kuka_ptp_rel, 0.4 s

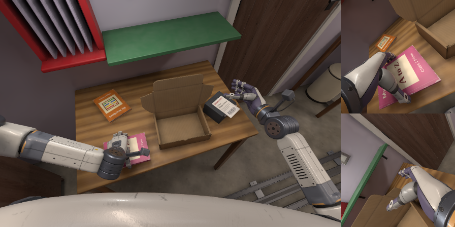R joints -3 35 -10 108 50 -22 82, 568 -210 243, 48 87 -12, 84 -49 -24, 96, tips 15 -12 123, 21 106 124, 4 106 125, -13 107 122, -28 104 102. L joints 57 48 -119 124 0 -83 124, 362 205 48, 3 0 -100, -95 -32 -3, 96, tips 16 23 117, 21 -117 118, 4 -116 120, -13 -117 115, -28 -106 101. Torso joints 773. Base. Head 3 57. Camera 120 5 731, 55 3 -84, 6 -100 0

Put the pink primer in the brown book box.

R: PTP_REL {A1 -0.06, A2 -0.05, A3 0.01, A4 0.04, A5 -0.07, A6 0.01, A7 -0.02}
L: PTP_REL {A1 3.86, A2 -11.06, A3 6.49, A4 0.06, A5 7.61, A6 -9.33, A7 -2.21}
